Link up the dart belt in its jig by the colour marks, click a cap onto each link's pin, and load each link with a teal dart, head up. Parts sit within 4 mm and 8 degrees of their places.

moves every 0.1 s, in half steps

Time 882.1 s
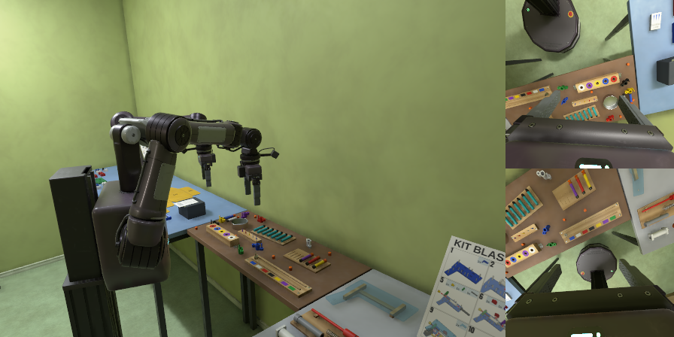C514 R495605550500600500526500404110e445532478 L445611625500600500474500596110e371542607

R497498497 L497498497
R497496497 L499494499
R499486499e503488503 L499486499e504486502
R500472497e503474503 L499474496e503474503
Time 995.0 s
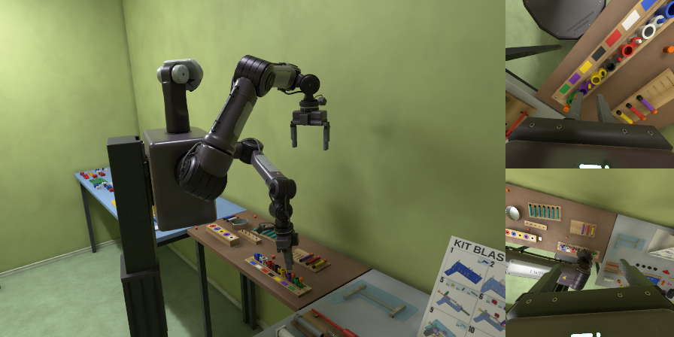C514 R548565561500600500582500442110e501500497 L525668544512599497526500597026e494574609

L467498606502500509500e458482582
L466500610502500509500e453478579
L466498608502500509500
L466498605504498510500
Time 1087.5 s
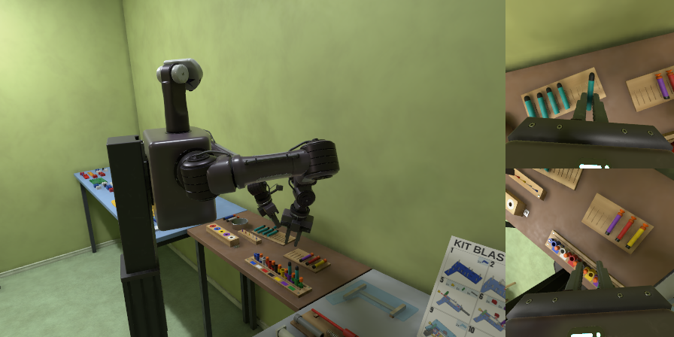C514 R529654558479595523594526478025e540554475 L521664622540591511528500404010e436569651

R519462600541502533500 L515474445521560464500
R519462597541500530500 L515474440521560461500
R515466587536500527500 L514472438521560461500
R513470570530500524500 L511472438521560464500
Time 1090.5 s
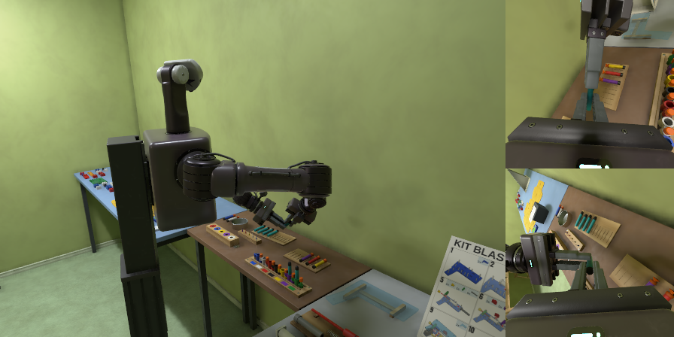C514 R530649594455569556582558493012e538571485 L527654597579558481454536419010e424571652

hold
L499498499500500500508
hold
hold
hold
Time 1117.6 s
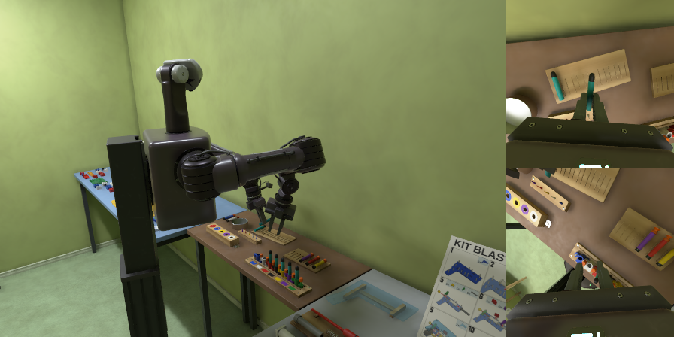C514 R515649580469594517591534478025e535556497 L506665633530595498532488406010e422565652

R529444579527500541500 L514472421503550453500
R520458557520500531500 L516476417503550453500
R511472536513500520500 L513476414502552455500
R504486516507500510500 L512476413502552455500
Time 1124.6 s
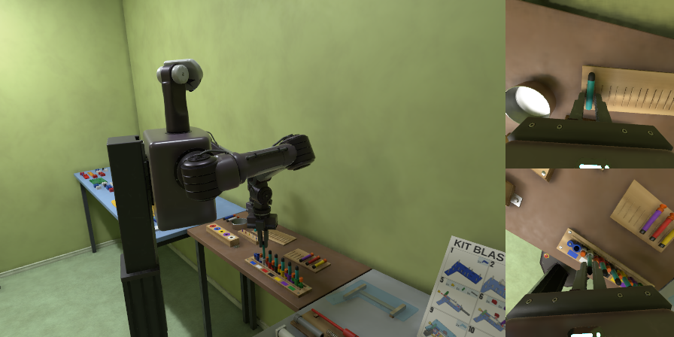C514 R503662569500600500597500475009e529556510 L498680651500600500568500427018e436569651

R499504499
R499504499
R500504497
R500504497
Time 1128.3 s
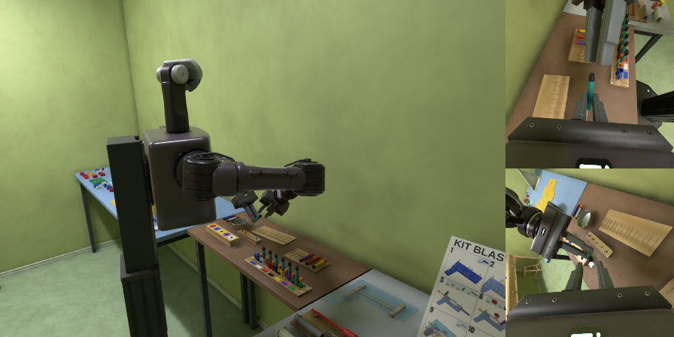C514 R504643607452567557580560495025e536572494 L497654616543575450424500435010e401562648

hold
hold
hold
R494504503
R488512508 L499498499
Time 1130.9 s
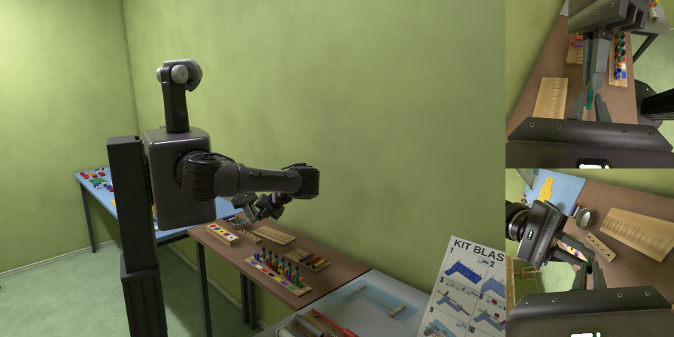C514 R499649612453568557580560494010e533576500 L497654616543574449423500436019e401562648

R504492480495500494500 L489480515500494503500
R499496466486500488500 L495486527501476513500
R495506453477500481500e502454511 L501498537503456524500e494506497
R493512439467500473500 L505504544503442530500
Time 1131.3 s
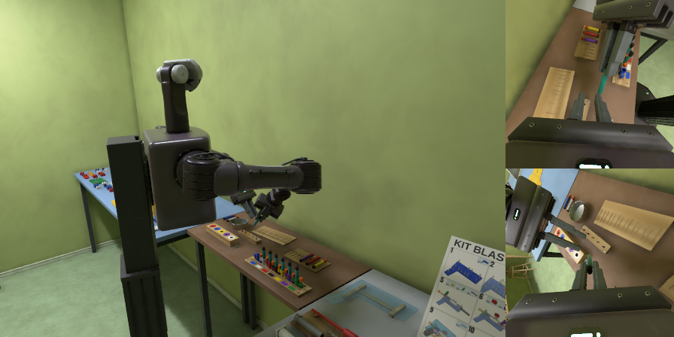C514 R499649605460577550585552489010e534570499 L496652622544579457436494423019e397562646

R493512430462500470500 L508506550503434533500
R494512426462500470500 L506510551503432535500
R493512425460498469500 L506508551504432537500
R494510426460498469500 L505506550503432535500
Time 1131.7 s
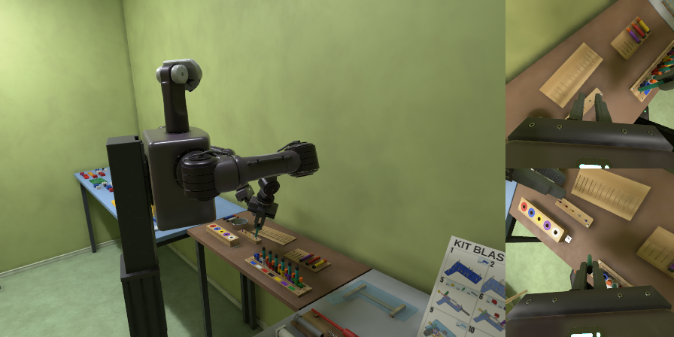C514 R498652590480595524594526478010e532559506 L497654633537591480485485402019e402562648

R494508432464500470500e470460550 L504506548503432535500
R495506442470500476500 L501506548503432535500
R496504455477500481500 L502504547503434535500
R495514474488500490500 L501504543504438534500e582494512
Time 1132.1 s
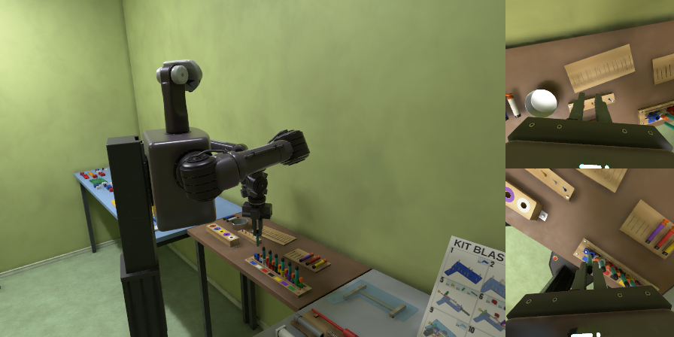C514 R498654578499600502597502475010e526553515 L498655645517598496538489408019e416563652

R498526491 L500502535503446530500e576492506
R500526497 L500500524502460523500
R497518497 L498500513502474514500
R496508498500500500500 L497498506501486507500
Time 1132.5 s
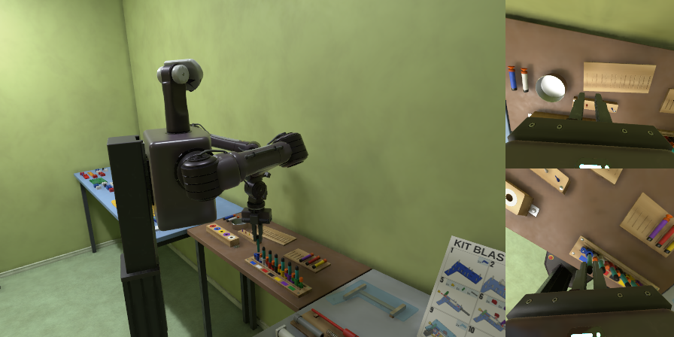C514 R498659577500600500597500474010e525556516 L498656651501600500565499424019e428562652

R496504498
L497498497
R500500497
hold
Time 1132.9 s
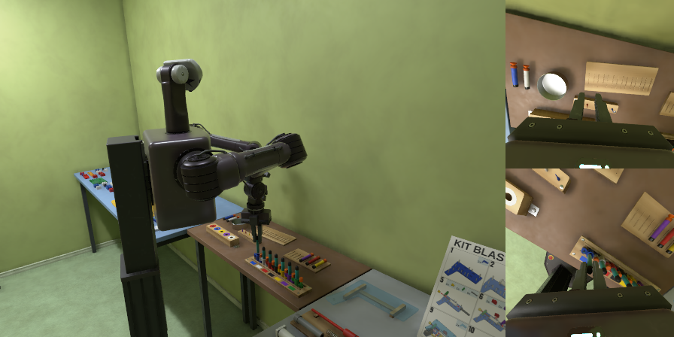C514 R498660577500600500597500475010e525556517 L498656651500600500568500427019e429562652

hold
hold
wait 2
R499504496
R499510496
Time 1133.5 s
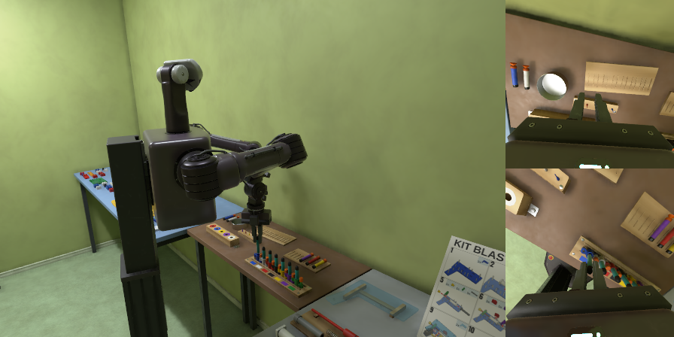C514 R498660577500600500597500475010e525556517 L498656651500600500568500426019e429562652

R499508496
R499504499
R500504500
R500504500
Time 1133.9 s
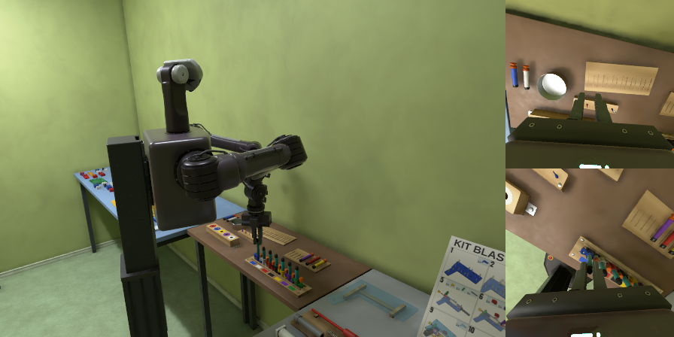C514 R498662577500600500597500475010e525557517 L498656651500600500568500426019e429562652

R500504497
hold
R497504497
R497504497
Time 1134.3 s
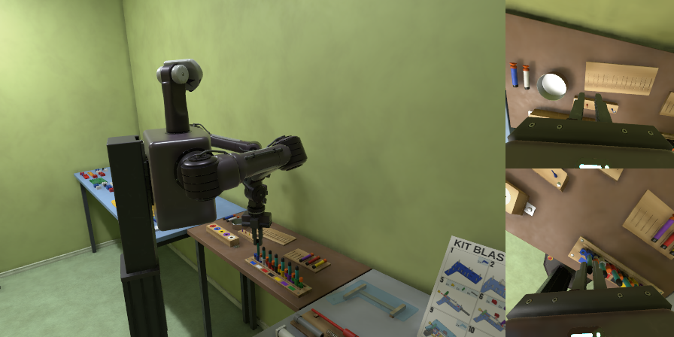C514 R498663577500600500597500474010e525558517 L498656651500600500568500426019e429562652

R499506499
R500504497
R499502496
hold
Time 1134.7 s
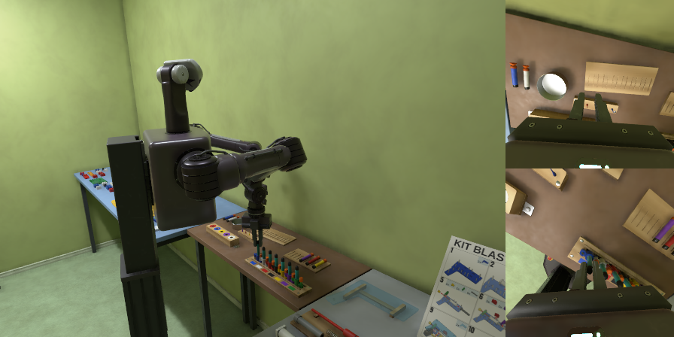C514 R498664577500600500597500474010e525559517 L498656651500600500568500426019e429562652

hold
R499498499
R499500499
R499508499
R499516499
R499516499
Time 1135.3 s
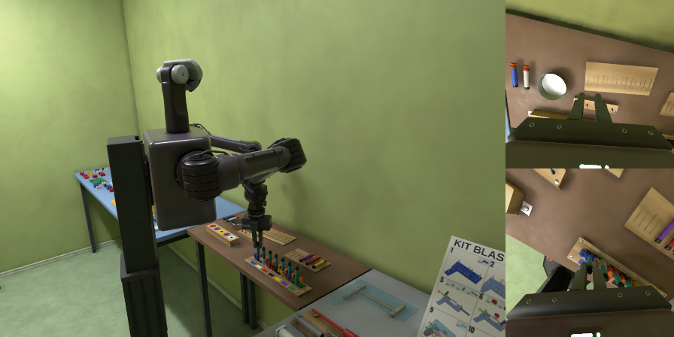C514 R498666577500600500597500474010e524560518 L498656651500600500568500426019e429562652

R499514499500500500515
hold
hold
hold
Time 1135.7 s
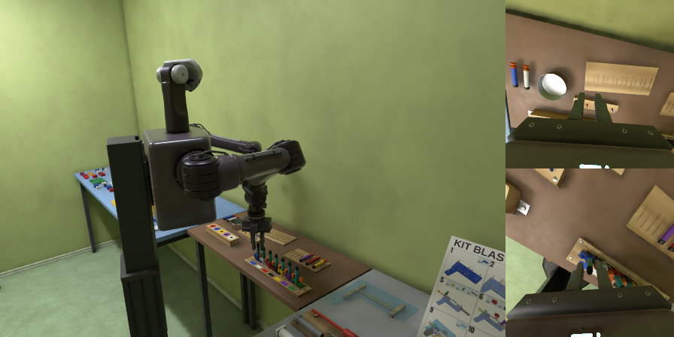C514 R498668577500600500597500475023e524562518 L498656651500600500568500426019e429562652

R500496497
R500484497
R500468494
R504452480
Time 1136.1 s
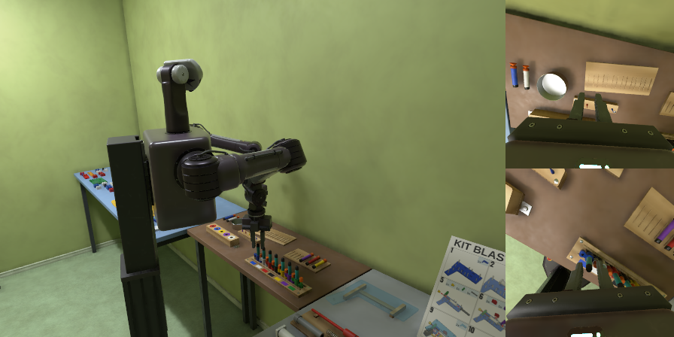C514 R498665577500600500597500474025e525560517 L498656651500600500568500426019e429562652

R514442460e523456463
R527452429
R536466404
R540474393
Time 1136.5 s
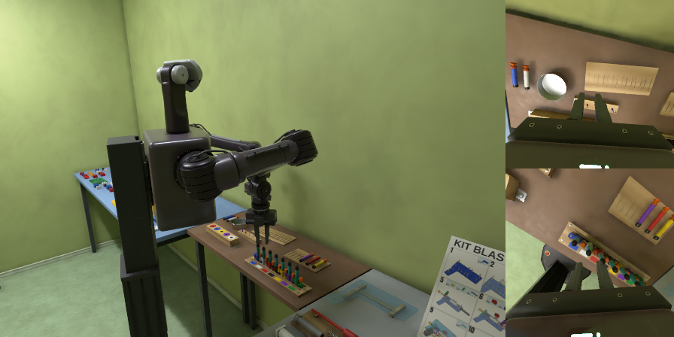C514 R504655563500600500597500474025e532551503 L498656651500600500568500426019e429562652

R540474393e529470402
R540474393e521466396
R538474394e511470394
R534478404
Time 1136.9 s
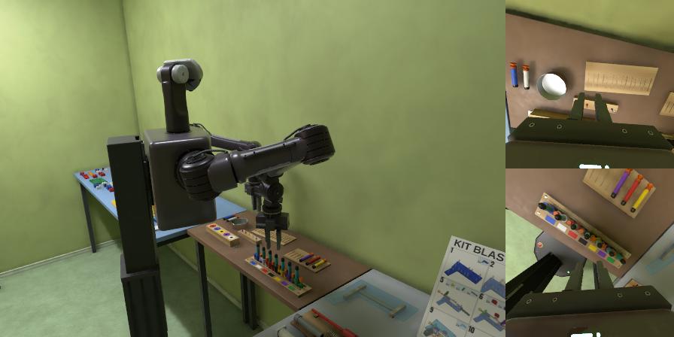C514 R513649539500600501597500475025e538545479 L498656651500600500568500426019e429562652

R529480416
R522486439
R514492460
R506494480
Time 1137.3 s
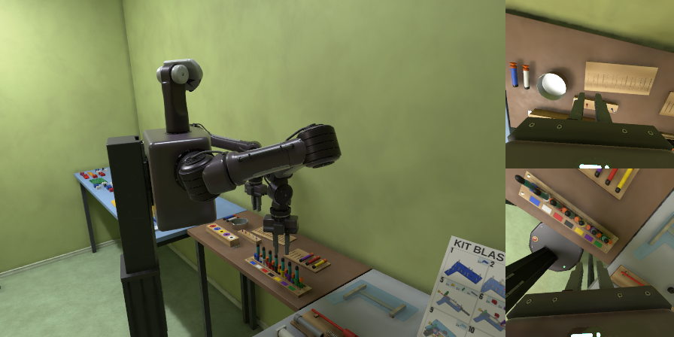C514 R518646525500600500597500474025e537542463 L498656651500600500568500426019e429562652

hold
hold
hold
hold
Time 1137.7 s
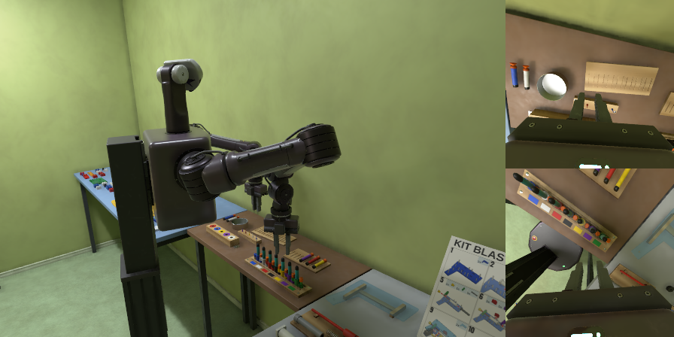C514 R519646525500600500597500475025e537542462 L498656651500600500568500426019e429562652

hold
hold
hold
hold
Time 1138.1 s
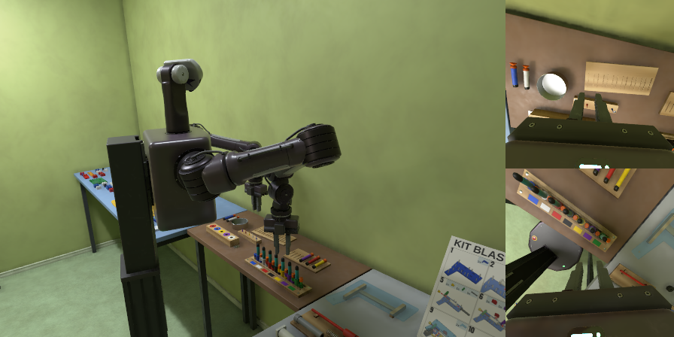C514 R519646525500600500597500474025e537542462 L498656651500600500568500426019e429562652

hold
hold
hold
hold
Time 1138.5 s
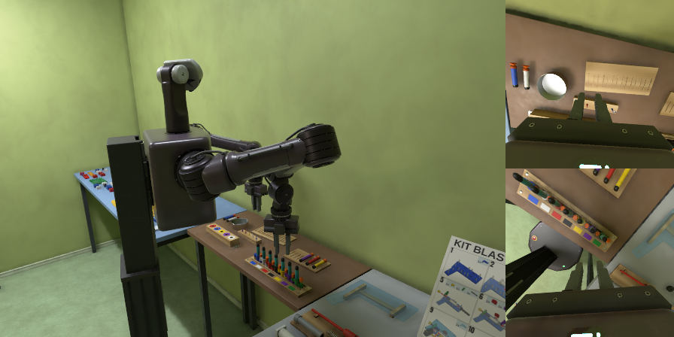C514 R519646525500600500597500474025e537542462 L498656651500600500568500426019e429562652

done
